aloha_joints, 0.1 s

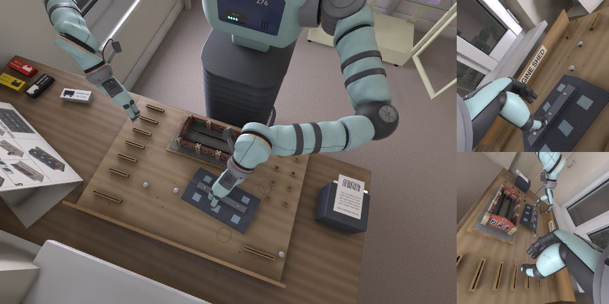R joints 57 84 -43 119 115 -62 2, 469 -227 158, 0 0 -100, 50 87 0, 21, tips 12 23 104, 18 56 106, 4 56 105. L joints 77 49 -64 99 73 -77 73, 590 87 103, -1 -1 -100, -94 33 0, 40, tips 13 -13 104, 18 -66 105, 4 -66 105. Torso joints 185. Base. Camera 747 132 758, -39 -9 -92, -33 94 4
[1.346, 0.849, -1.112, 1.723, 1.266, -1.336, 1.277, 0.49, 0.013, -0.013, 0.104, 0.018, -0.066, 0.105, 0.004, -0.066, 0.105, 0.999, 1.464, -0.756, 2.072, 2.008, -1.090, 0.042, 0.26, 0.012, 0.023, 0.104, 0.018, 0.056, 0.106, 0.004, 0.056, 0.105, 0.185, 0.000, 0.000, 0.000]

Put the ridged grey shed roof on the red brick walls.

[1.317, 0.806, -1.139, 1.711, 1.173, -1.397, 1.452, 0.49, 0.013, -0.014, 0.104, 0.018, -0.066, 0.105, 0.004, -0.066, 0.105, 0.999, 1.464, -0.756, 2.072, 2.008, -1.089, 0.041, 0.27, 0.012, 0.022, 0.104, 0.018, 0.056, 0.106, 0.004, 0.056, 0.105, 0.185, 0.000, 0.000, 0.000]
